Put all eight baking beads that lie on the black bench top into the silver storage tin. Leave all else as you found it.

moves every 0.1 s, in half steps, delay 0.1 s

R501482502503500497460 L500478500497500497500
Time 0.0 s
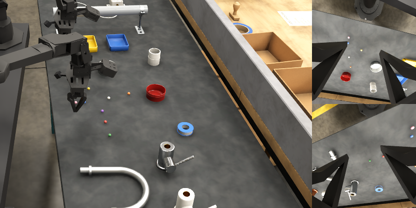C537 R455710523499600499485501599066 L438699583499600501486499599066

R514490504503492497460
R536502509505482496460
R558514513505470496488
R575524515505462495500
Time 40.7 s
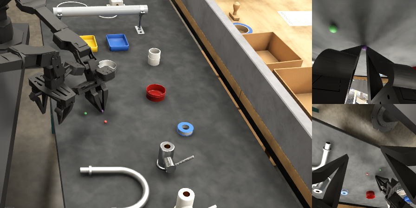C537 R440712509502600503421500562066 L473741554538587469575491566008

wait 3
L502444501497500497500
L503402510495498495500
L505368526492494494500
L510342545489490489500
L512350580489486489500
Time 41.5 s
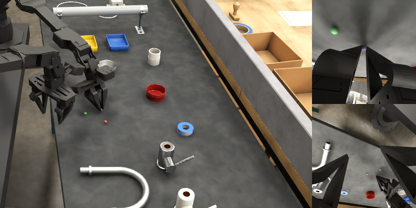C537 R440712509502600503421500562066 L472739555536588470575491566008

L509382614491482490500
L510416634492478492500
L513436644492476492500
L514448646493476491500
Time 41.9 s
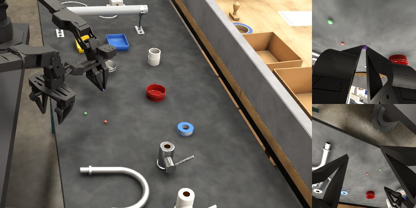C537 R440712509502600503421500562066 L473728570540587472569491572008

L511452644493476491500
L509454643495478491500
L508456639495478491500
L507462629495480491500
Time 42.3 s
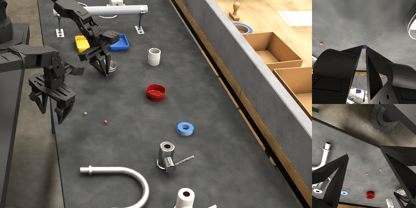C537 R440712509502600503421500562066 L474728592543588477559492580008

L507474614496482493500
L506502590496486495500
L503528563498490499500
L503536534
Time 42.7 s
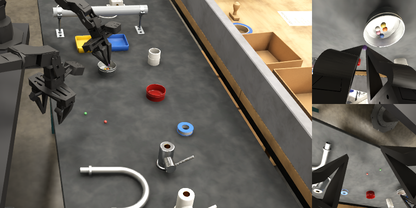C537 R440712509502600503421500562066 L474731610544588482551491585008

L503532512498498499500
L502526499
hold
hold
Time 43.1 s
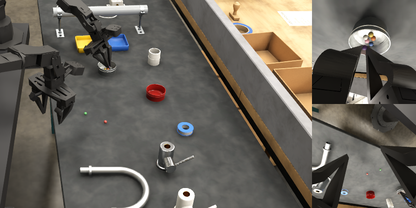C537 R440712509502600503421500562066 L474737614544588483549492587008

hold
hold
L501494498499500498510
L501494498499500498506
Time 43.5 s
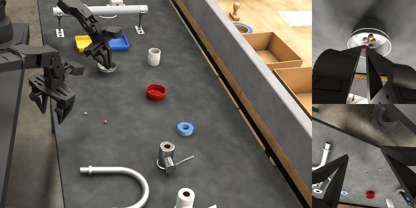C537 R440712509502600503421500562066 L474738614544588483549492587008

hold
hold
L501488498
L503452495496500495500
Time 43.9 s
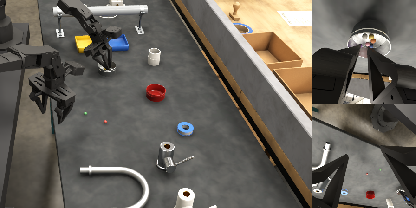C537 R440712509502600503421500562066 L474738614544588483549492587014

L505418488496502493500
L502408468496504495500
L500406440498510494500
L493420407499514496500
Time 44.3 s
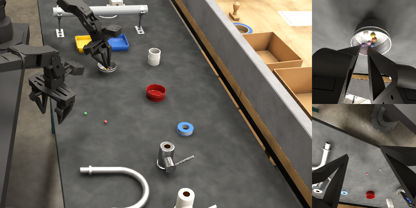C537 R440712509502600503421500562066 L473734613542589483550492586014

L486434381499520496510
L479454365499522498500
L475474358502524499500
L473482358502524499500
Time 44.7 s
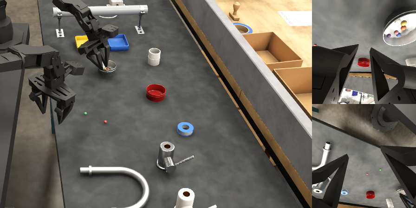C537 R440712509502600503421500562066 L470727597540589480558492581024

L472482361502526499500
L473482364502524499500
L473482364502524501500
L473484364502524501500
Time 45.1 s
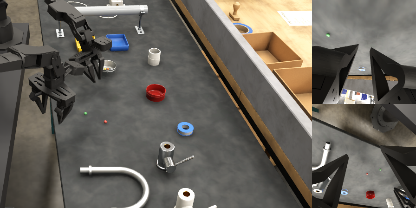C537 R440712509502600503421500562066 L466727576536591477568491573024

L474488368502524501500
L477498380501520502500
L479510394500518500500
L486520419498514499500
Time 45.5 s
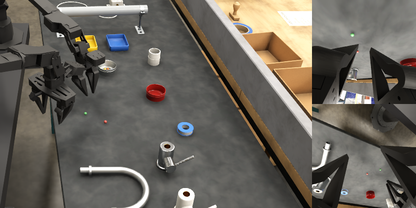C537 R440712509502600503421500562066 L462728557531592476576491564024

L490526441
L495524466498506499500
L497518482
L501504489
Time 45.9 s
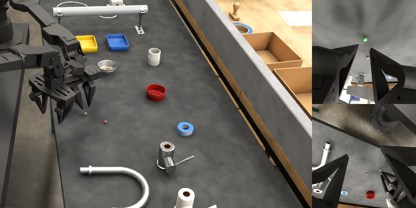C537 R440712509502600503421500562066 L460735550529593476580491560024

L502494493
hold
hold
L499488496
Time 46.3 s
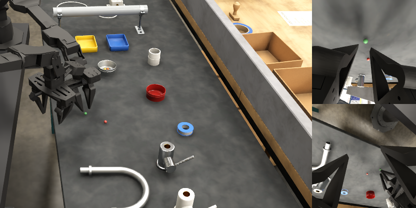C537 R440712509502600503421500562066 L460737549529592475580491560024

hold
L499488496
L501496496
L501506496
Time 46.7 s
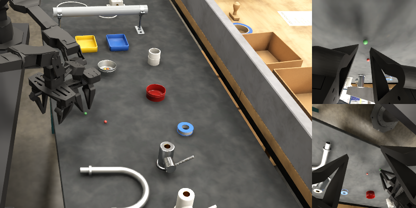C537 R440712509502600503421500562066 L460737549529592475580491560024

L501512496
L499514496
hold
L499498496498500499476
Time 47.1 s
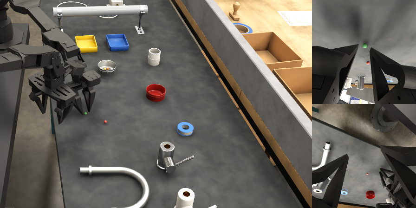C537 R440712509502600503421500562066 L460740549529592475580491560024

hold
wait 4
L502446501495500497500
L506402507495498495500
L512370528492494494500
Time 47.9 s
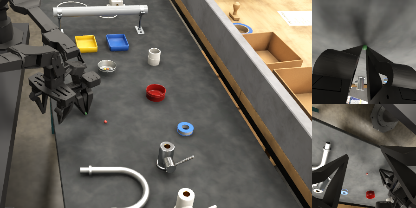C537 R440712509502600503421500562066 L460741549529592475580491560008

L520344548490490493500
L532346578489484491500
L534380607492480492500
L537418627495476495500
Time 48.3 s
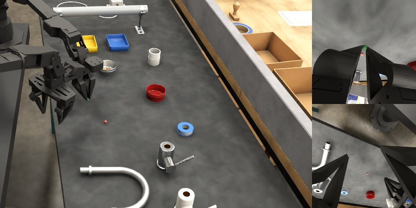C537 R440712509502600503421500562066 L462729558530593476577492563008

L540440636495474495500
L540450638495474495500
L539450639495474495500
L539452639495476495500
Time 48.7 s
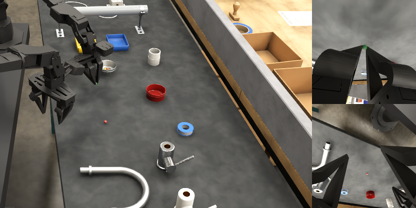C537 R440712509502600503421500562066 L467728578530594482568492573008

L539452639495476495500
L540456636494476493500
L539458632496476493500
L536466621496478495500
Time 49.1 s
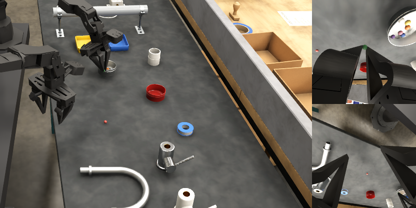C537 R440712509502600503421500562066 L472728599531594486559493581008

L530476608496480495500
L523506583497486497500
L516530558499490498500
L508536529499496498500
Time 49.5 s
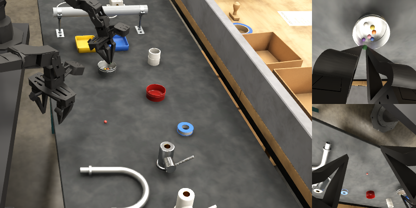C537 R440712509502600503421500562066 L475732616530595490550493586008

L503538510
L499532502
hold
hold
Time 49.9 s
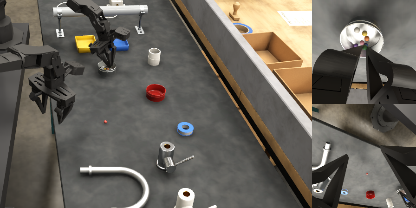C537 R440712509502600503421500562066 L476738618530595491549493587008

L502498499
hold
hold
L502496499499500498510
L502494499499500498506
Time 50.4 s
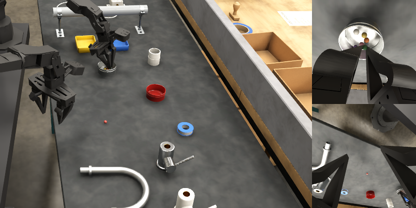C537 R440712509502600503421500562066 L476738618530595491550493587008

hold
hold
L503470497497500497500
L506428492496500493500
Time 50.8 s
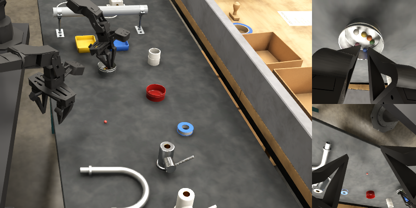C537 R440712509502600503421500562066 L475738618530595491550493587014

L509406479495502491500
L511400457492504488500
L510408425489510484500
R501484502 L510426393486514479500
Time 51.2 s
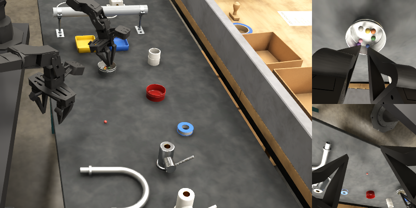C537 R440712509502600503421500562066 L475734616529595491550493586014

L511438366483518476510
L511452352483520476500
L512470347483520478500
L509482346483520478500
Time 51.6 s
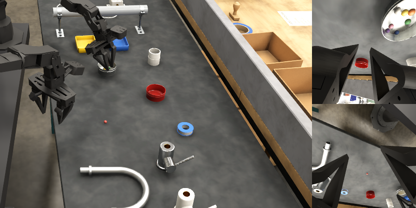C537 R440712509502600503421500562066 L476728597537591481557494582024

L510482348483520478500
L508480350485520477500
L507476353486520479500
L505472355484520480500
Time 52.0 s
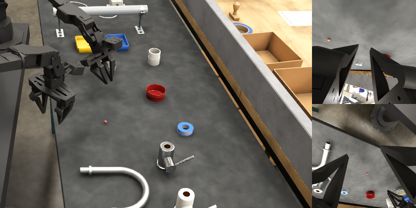C537 R440712509502600503421500562066 L477728575542586472565493576024

L504474356484520480500
L504476358484520480500
L504484366486520481500
L504492379486518481500
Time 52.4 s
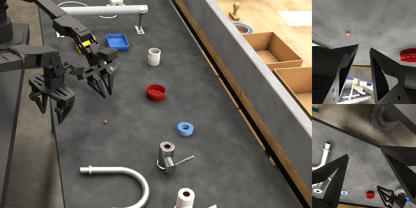C537 R440712509502600503421500562066 L477727554546580462572492569024

L502504402487514485500
L503516429490510488500
L504520453
L501518475
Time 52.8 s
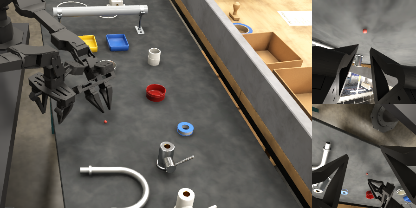C537 R440712509502600503421500562066 L477732541547576455576490564024

L501508489496502495500
L501496496
hold
L499490498
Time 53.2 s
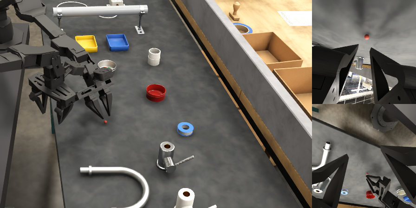C537 R440712509502600503421500562066 L477736539548575454576490564024

hold
hold
hold
L501494496
L499506496
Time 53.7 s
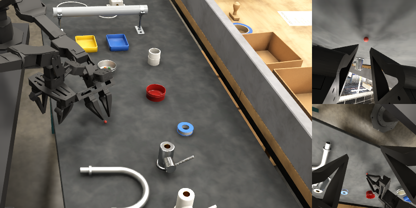C537 R440712509502600503421500562066 L477737539548575455577490564024

L498512494498502499500
L498512494
hold
L501494496498500499476
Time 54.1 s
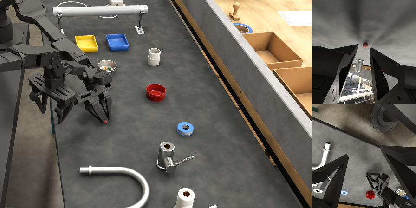C537 R440712509502600503421500562066 L477740539547575454577490563024

hold
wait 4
L504438499495500495500
L505394505495498495500
L506360528495494495500
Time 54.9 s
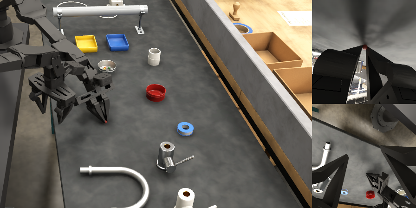C537 R440712509502600503421500562066 L477741539547575454577490563008

L508336552492490494500
L511340590492486494500
L508374626495482497500
L506410648498478499500
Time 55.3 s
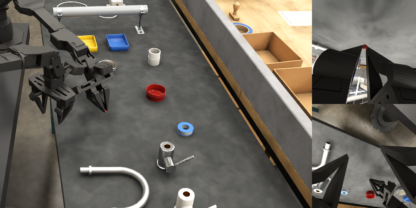C537 R440712509502600503421500562066 L476731546547577457575491566008

L504432655498478501500
L500442656498478501500
L495446655501478502500
L495448653501478502500
